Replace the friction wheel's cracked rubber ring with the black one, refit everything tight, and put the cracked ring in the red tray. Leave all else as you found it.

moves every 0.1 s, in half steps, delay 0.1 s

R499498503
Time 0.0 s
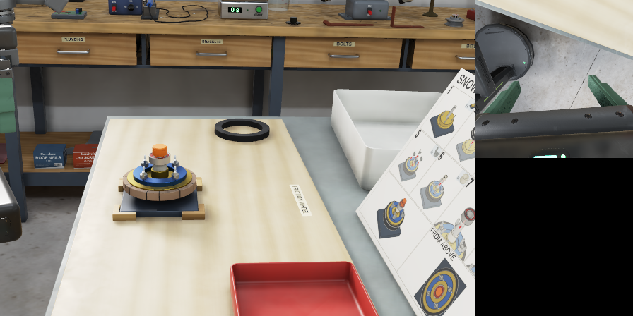C521 R424569451500600500549500413110e377500530

R499500503
Re501492497
Re503484496
Re503478496
R501502502e505474496
Re504468494
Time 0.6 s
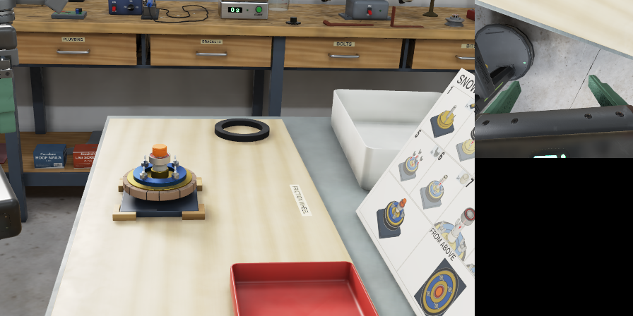C521 R424569451500600500549500413110e377497530

Re506464493
Re506464493
Re506464493
R499498503e506466493
Re506470493
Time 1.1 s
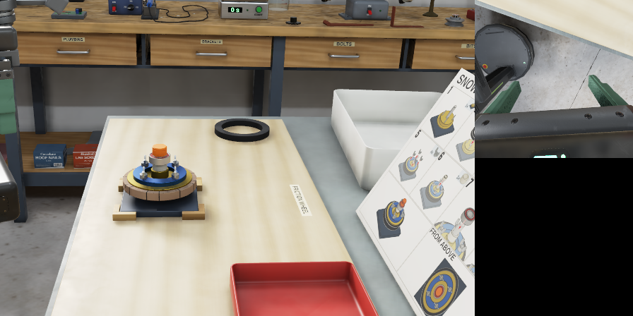C521 R424570451500600500549500413110e378488528

Re506474493
Re504480494
R499496503
hold
hold
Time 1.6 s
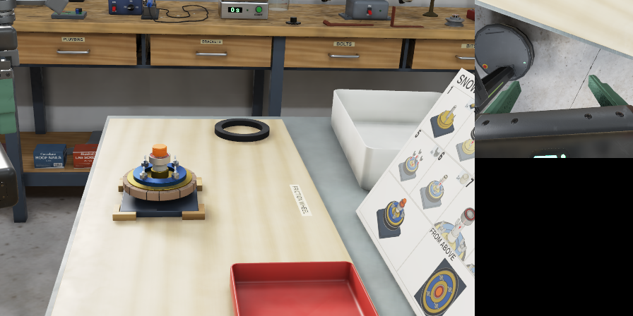C521 R424570451500600500549500413110e380481527

hold
hold
B500499499
B497492492
R500500500 B493480480
B489468468
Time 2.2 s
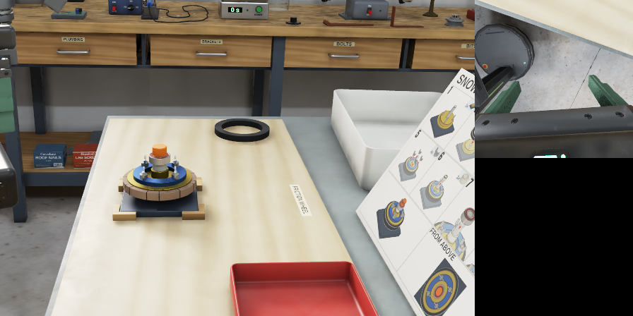C521 R423569450500600500548500412110e379482526

B485458457
B482450449
B480444443
B478441440
B478441440
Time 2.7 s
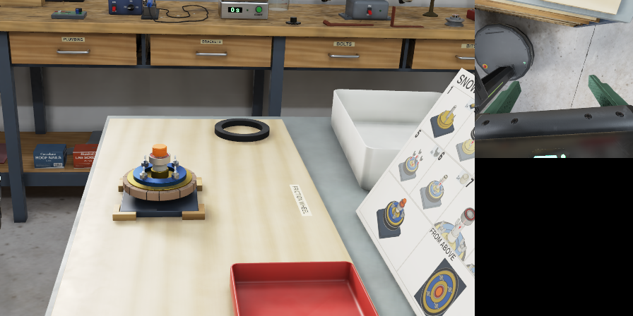C521 R408569411500600500532500405110e378482494

B479444443
B481450448
B484457455
B488466465
B493477477
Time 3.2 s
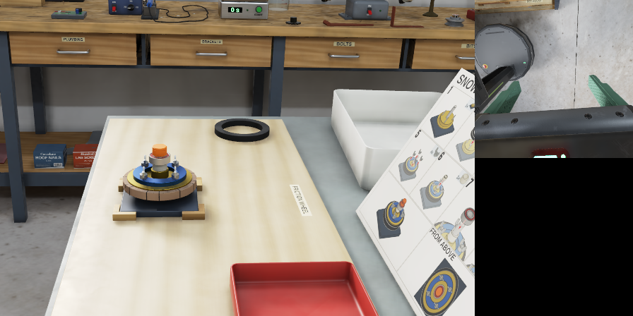C521 R383569372500600500514500401110e369481457

B497490489
hold
hold
hold
hold
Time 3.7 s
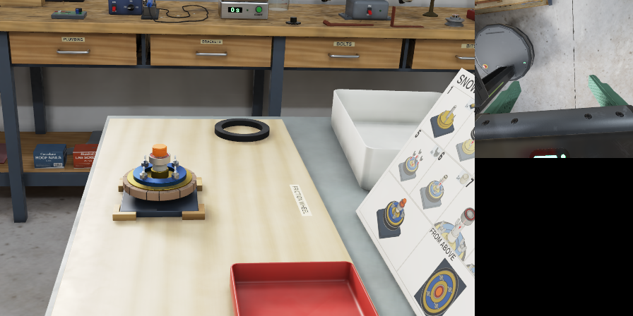C521 R375569363500600500508500400110e366481450

hold
hold
hold
E512500
E537501
E571503
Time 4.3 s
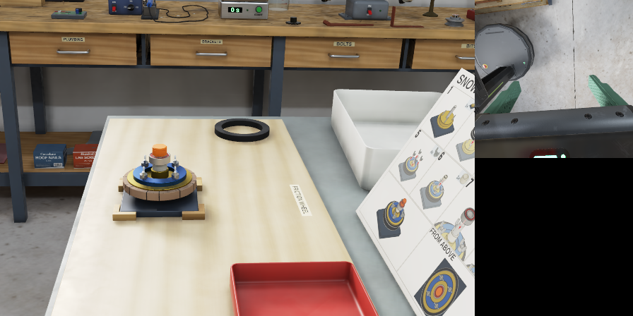C521 R375569362500600500508500400110e366482450

E603504
E628505
E640505
E639505
E625504
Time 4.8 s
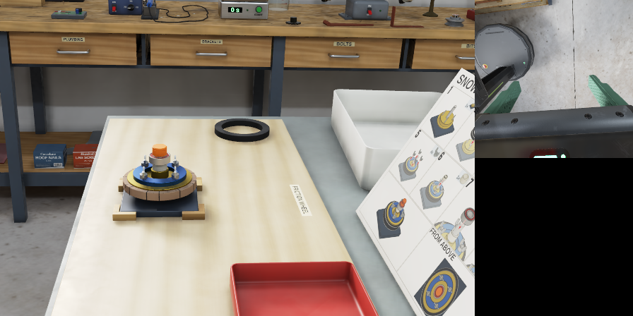C521 R375569362500600500508500400110e366482450

E600503
E565502
hold
hold
hold
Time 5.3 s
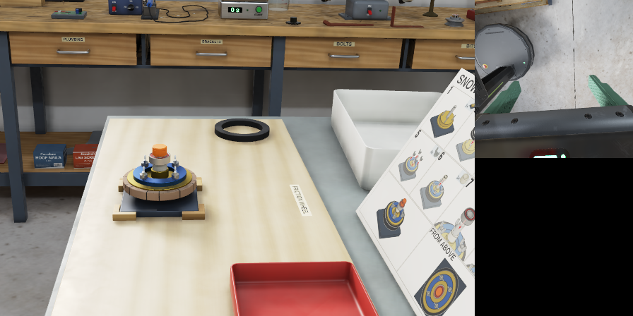C521 R375569362500600500508500400110e366482450

hold
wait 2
R519500528
R538502555
R552502576
R558504584
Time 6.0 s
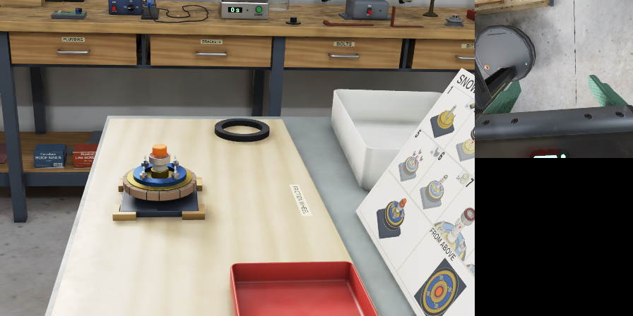C521 R377570366500600500508500400110e366480454

R561504588
R561504590
R559504590
R561502590
R561502588
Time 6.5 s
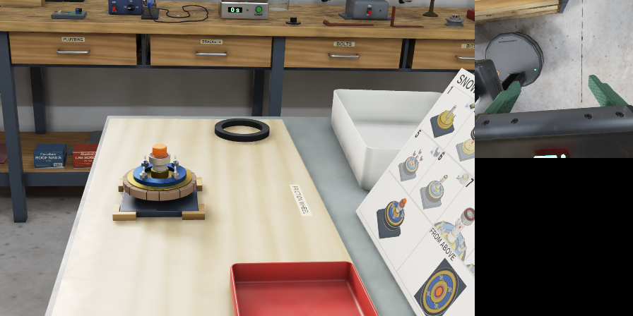C521 R395571391500600500508500400110e365476471

R561504590
R561504590
R561504588
R561504588
R561504588
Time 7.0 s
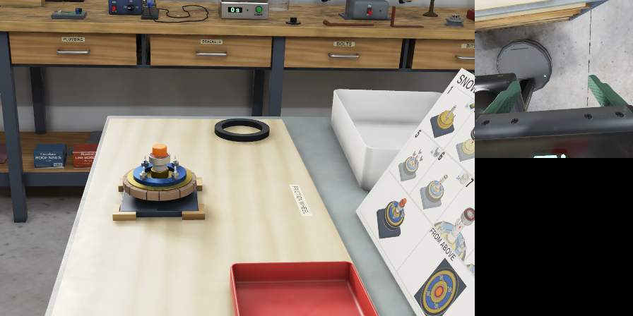C521 R411572415500600499508500400110e361474482

R561504588
R561504588
R561504590
R561504590
R561504588
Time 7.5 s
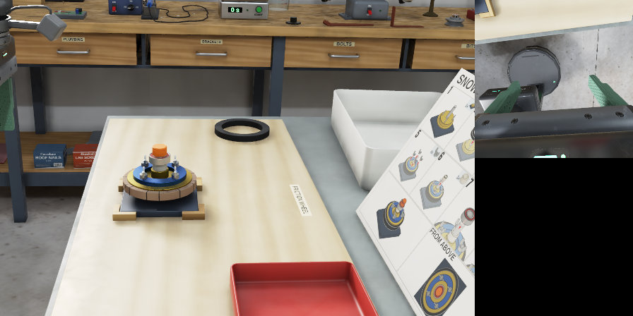C521 R428574439500600499508499400110e360474486

R562504586
R563506589
R563504589
R563504589
R561504588
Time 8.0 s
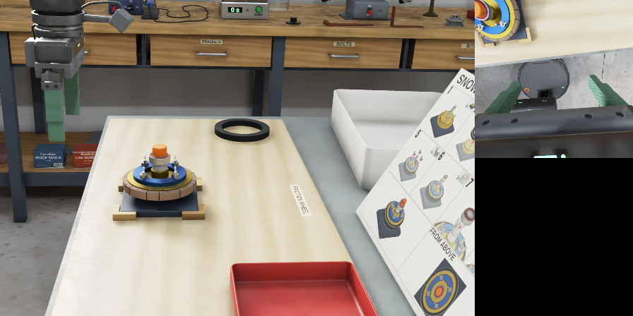C521 R443575461500600499508499400110e366474487

R561506588
R564510587
R562518586
R558524584
R551526570
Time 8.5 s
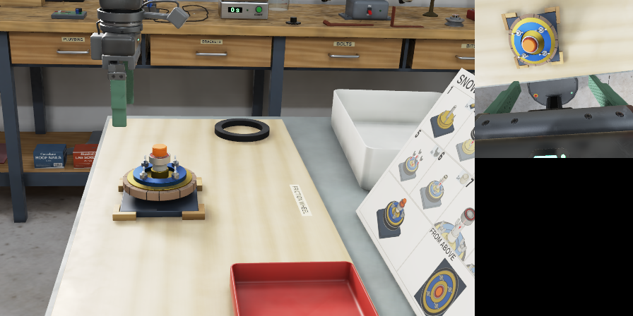C521 R461578487500600499508499400110e379477492

R538524553
R521514529
hold
R500498500500498498500
hold
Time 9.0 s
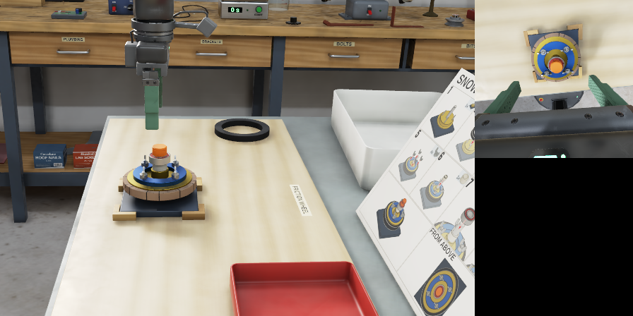C521 R469583499500600500508500400110e388480496

R498502498500500500460
R501518496500500500460
R506536493500498500460
R509546494500496500460
R509548494500498500463
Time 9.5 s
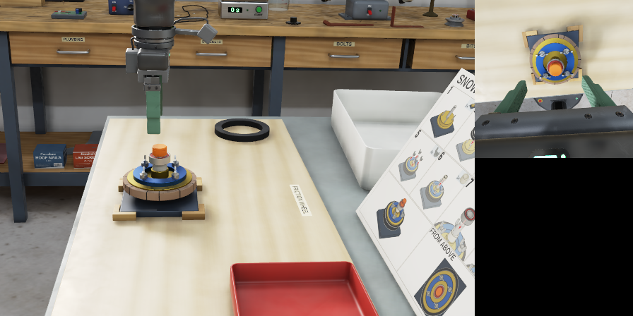C521 R470587498500600500509500400078e391480497

R507544497
R502536498
R498522500
R496510499
hold
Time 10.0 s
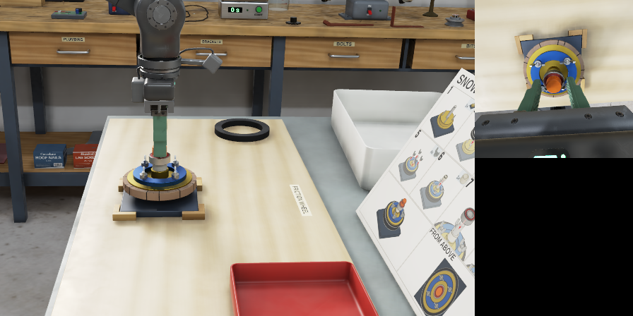C521 R472598498500600500510500401041e398483498

hold
R500498500500498500460
hold
hold
hold
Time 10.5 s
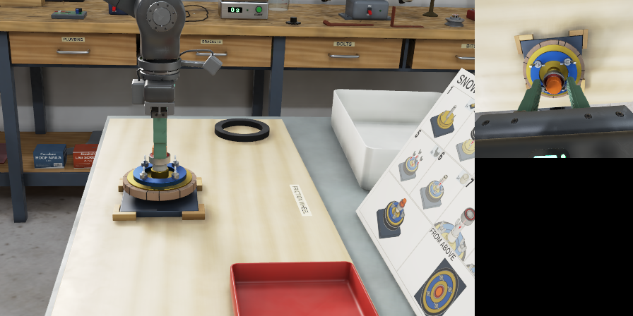C521 R472598498500600500511500401041e398484498

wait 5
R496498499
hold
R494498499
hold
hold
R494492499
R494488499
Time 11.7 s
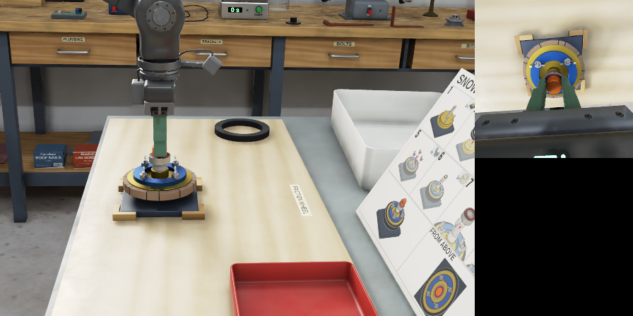C521 R472598498500600500511500401024e398483498

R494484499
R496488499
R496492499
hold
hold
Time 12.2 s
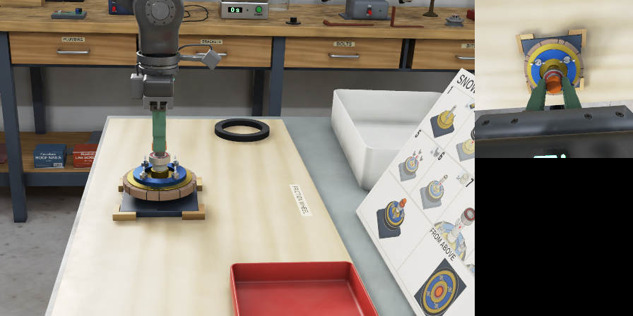C521 R472596498500600500511500401025e396483498

hold
hold
R498490498
R496482501
R489476516
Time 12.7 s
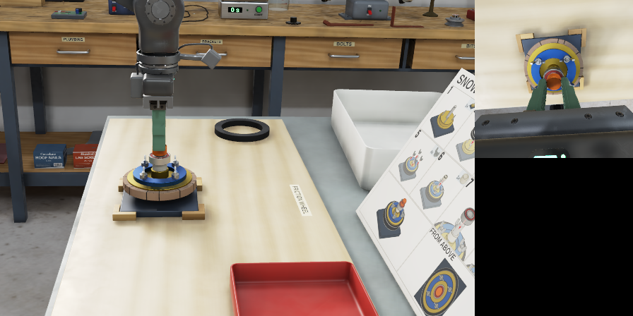C521 R472595498500600500511500401023e396483498

R478474536
R465482560
R454494576
R450498582
R450502582502500500500
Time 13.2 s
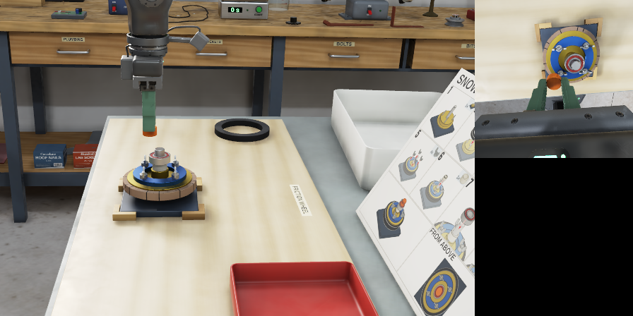C521 R466590507500600499511499401023e389480500

R456518577
R460540567
R472564545
R485582523
R494588509
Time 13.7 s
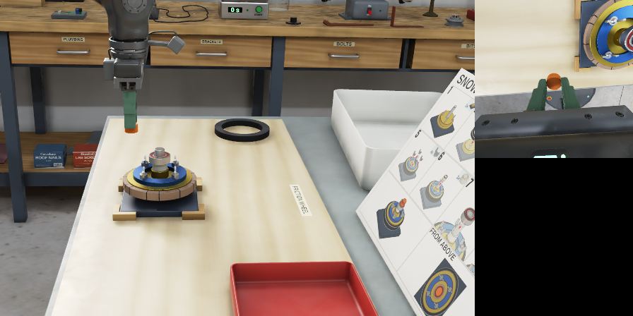C521 R454599528500600499511499401023e387481507

R498582502
R498564498
R498544498
R498522500
R500514500
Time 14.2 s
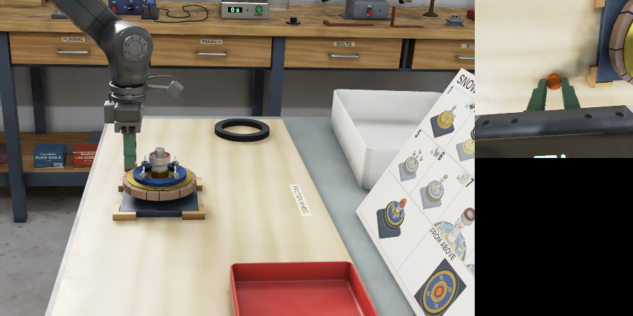C521 R453618530499600500511500401023e398487515

hold
hold
R500514500500500500518
hold
hold
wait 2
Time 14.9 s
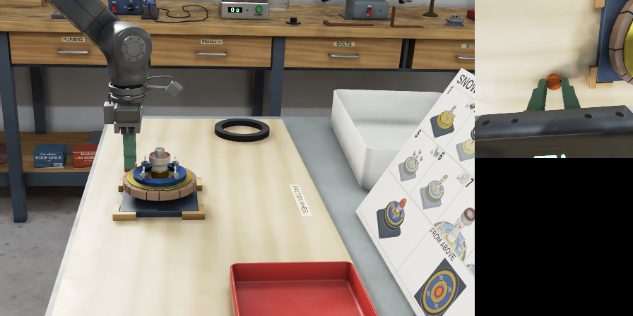C521 R453618530500600500511500401023e398487515

hold
hold
hold
hold
R498480500
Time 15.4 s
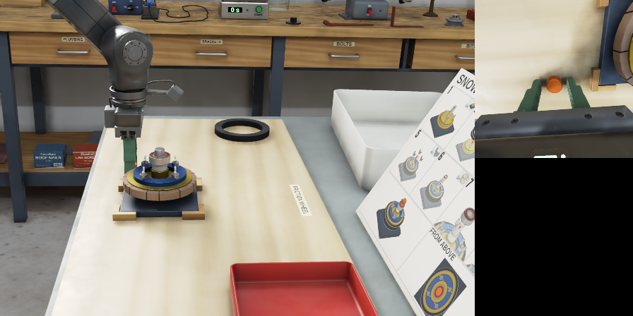C521 R453620530500600500511500401041e399487516

R498460500
R496446497
R498438498
R504424493
R508414483500500500512
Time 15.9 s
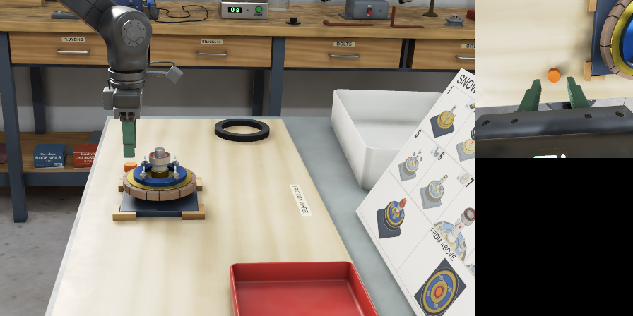C521 R453609530500600500511500401041e392483511

R518422463
R531442441
R542468427
R545488420
R546498416
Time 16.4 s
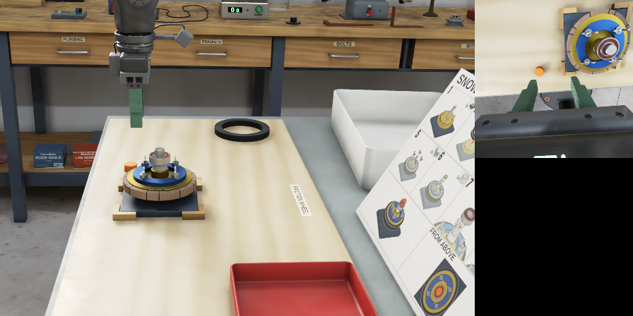C521 R459592520500600500511500401053e386480502

R543500419
R537500432
R527498448
R514498472
hold
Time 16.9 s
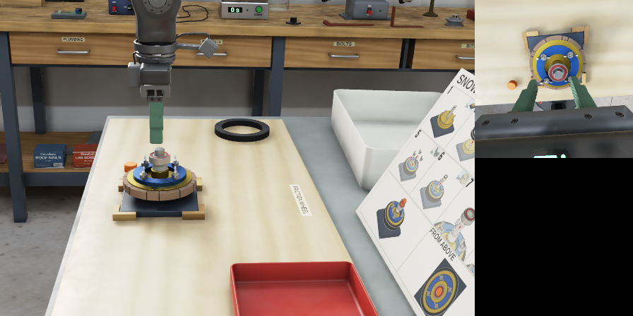C521 R471591498500600500511500401053e394482497

hold
hold
R500518500
R500538500500502500500
R500544500
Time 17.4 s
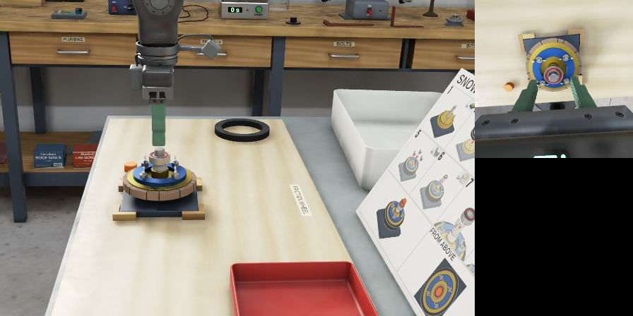C521 R472592498500600500511500401053e395482497

R498538500
R498524500
R498510500
hold
hold
